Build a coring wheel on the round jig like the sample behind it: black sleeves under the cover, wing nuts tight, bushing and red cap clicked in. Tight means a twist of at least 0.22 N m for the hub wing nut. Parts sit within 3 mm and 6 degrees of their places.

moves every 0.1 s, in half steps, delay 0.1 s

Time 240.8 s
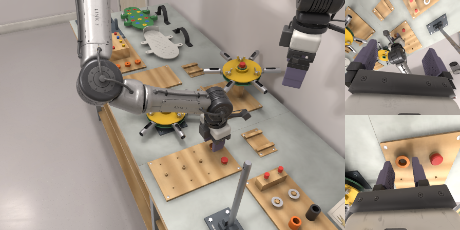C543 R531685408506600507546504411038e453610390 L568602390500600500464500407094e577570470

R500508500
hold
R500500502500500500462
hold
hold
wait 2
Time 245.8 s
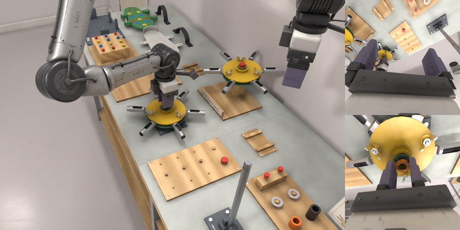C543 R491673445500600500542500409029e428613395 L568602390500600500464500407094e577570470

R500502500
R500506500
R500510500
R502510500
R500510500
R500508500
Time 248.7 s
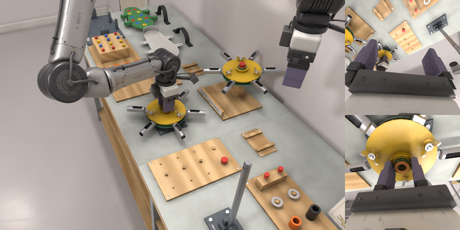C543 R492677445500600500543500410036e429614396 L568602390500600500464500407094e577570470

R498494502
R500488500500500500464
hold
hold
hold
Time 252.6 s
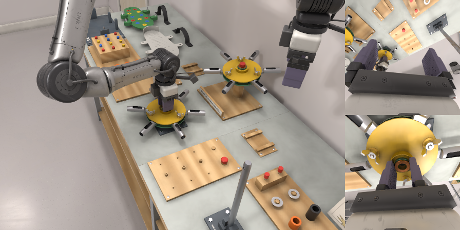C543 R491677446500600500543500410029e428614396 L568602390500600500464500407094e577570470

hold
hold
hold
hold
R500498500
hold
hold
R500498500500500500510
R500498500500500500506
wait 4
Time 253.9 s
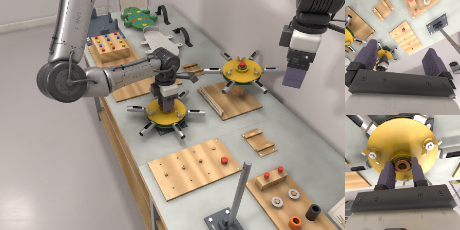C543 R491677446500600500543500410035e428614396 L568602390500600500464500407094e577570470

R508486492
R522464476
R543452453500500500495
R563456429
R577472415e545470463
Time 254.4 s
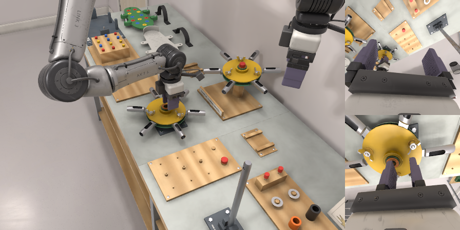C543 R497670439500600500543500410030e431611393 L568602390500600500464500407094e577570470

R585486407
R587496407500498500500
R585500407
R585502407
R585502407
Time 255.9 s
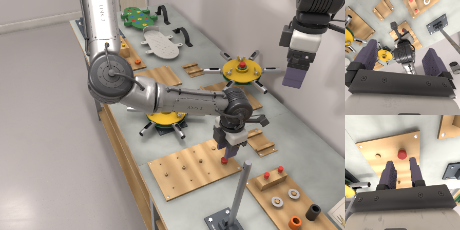C543 R539676393500600500543500410030e461606387 L568602390500600500464500407094e577570470

R500518500500498500500
R500530502
R500540502
R500542502
R500538502
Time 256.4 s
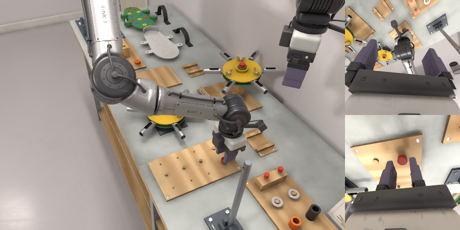C543 R539682393500600500544500410030e462608389 L568602390500600500464500407094e577570470

R500524500
R500510500
hold
R500500500
R500500500500500500470
hold
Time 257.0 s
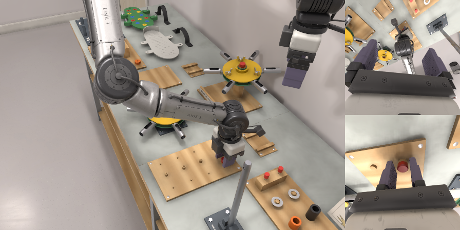C543 R539687393500600500544500410030e463610391 L568602390500600500464500407094e577570470

hold
hold
hold
hold
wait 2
R488480514
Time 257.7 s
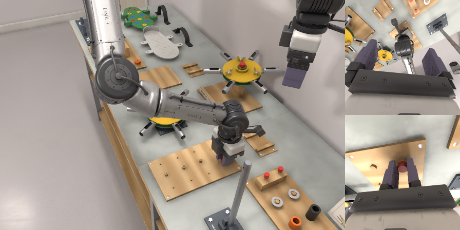C543 R539687393500600500544500410020e463610391 L568602390500600500464500407094e577570470

R474460530
R447456561e448488481
R427466579e436492485
R417472587500502500500
R417474591
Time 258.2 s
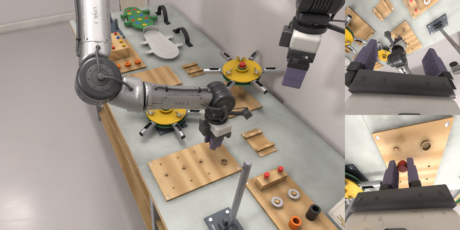C543 R527678406500600499544499410020e453608388 L568602390500600500464500407094e577570470

R417474591
R417474591
R417476589
R417478589
R419484591500502500500
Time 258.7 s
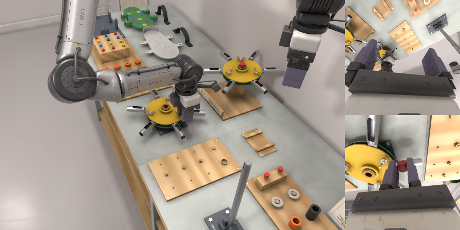C543 R506672430500600499544499410020e437609390 L568602390500600500464500407094e577570470

R421492585
R443506563
R469516535
R490514512
hold
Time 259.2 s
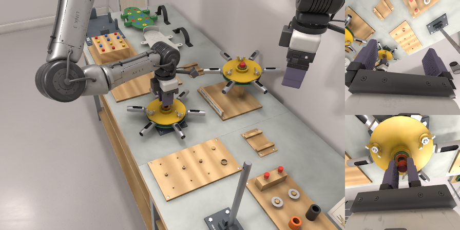C543 R491672445500600499543499410020e428613396 L568602390500600500464500407094e577570470

R500502500
hold
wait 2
R500500500500500502500
R500504500500500508500
R502508500500500510500
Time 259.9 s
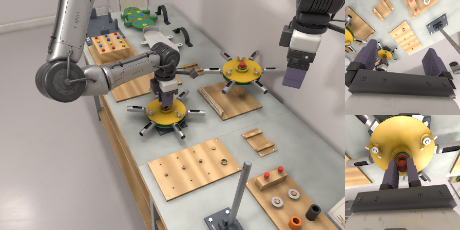C543 R491672446500600499543499410020e428613396 L568602390500600500464500407094e577570470

R502510500e514502500
R500510500
R498508498
R500508500
hold
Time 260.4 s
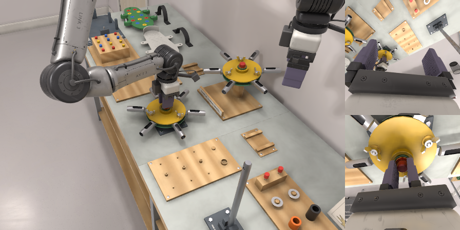C543 R491674446495600499543501410020e430614396 L568602390500600500464500407094e577570470

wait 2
R500504500
R500510500
R498512500
R498516500
R498518500
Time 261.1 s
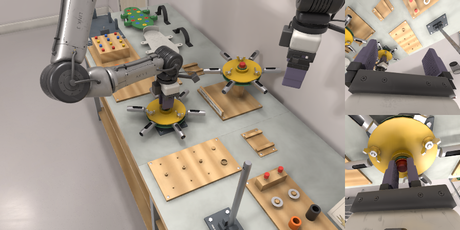C543 R491675446496600500543501410020e430614396 L568602390500600500464500407094e577570470

hold
hold
R498510500
R498506500
R498502500
R498498500
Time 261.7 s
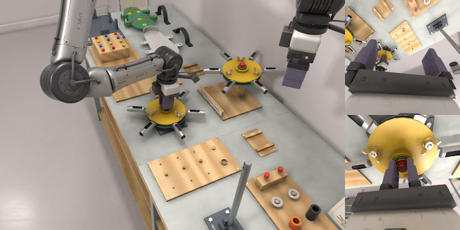C543 R491676446496600499543501410020e430614396 L568602390500600500464500407094e577570470

R498496500
hold
hold
R498500500
hold
hold
hold
R500500500500500500500
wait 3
R500500500500500500510
R500500500500500500506
hold
hold
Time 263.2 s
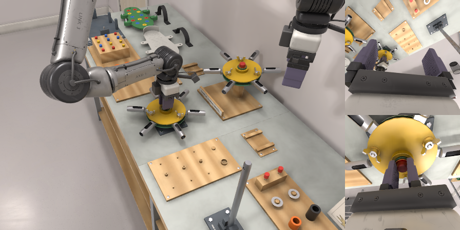C543 R491676446496600499543501410020e430614397 L568602390500600500464500407094e577570470

hold
hold
R498492496
R492464480500494500500
R483434458500488498540
R473420428500480498540
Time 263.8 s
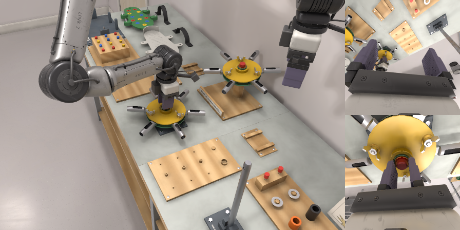C543 R491673444496600499544501410026e429613395 L568602390500600500464500407094e577570470

R465420411500474498540
R458428397502470498540
R456440393502470498540
R454464389502472498540
R460486401502474498540
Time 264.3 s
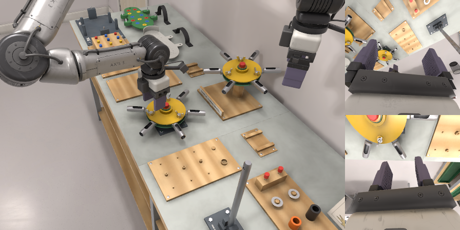C543 R483655424498600500561501421048e414588382 L568602390500600500464500407094e577570470

R475498438500484498532
R492500478
hold
hold
hold
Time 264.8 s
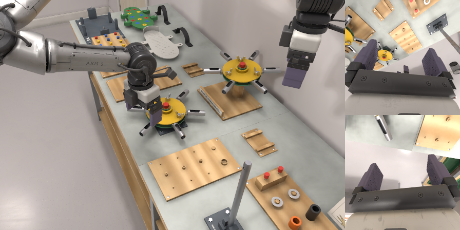C543 R476652408500600500572500431094e405575381 L568602390500600500464500407094e577570470

hold
hold
hold
hold
hold
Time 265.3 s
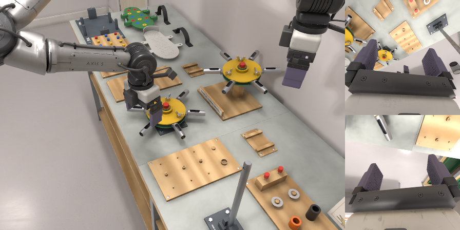C543 R476652408500600500572500431094e405575381 L568602390500600500464500407094e577570470

hold
hold
hold
hold
hold
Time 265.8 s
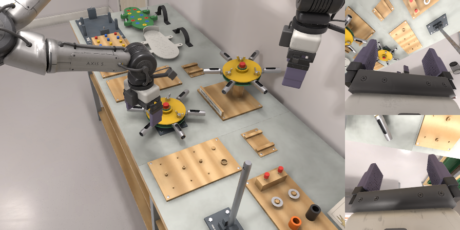C543 R476652408500600500572500431094e405575381 L568602390500600500464500407094e577570470

done
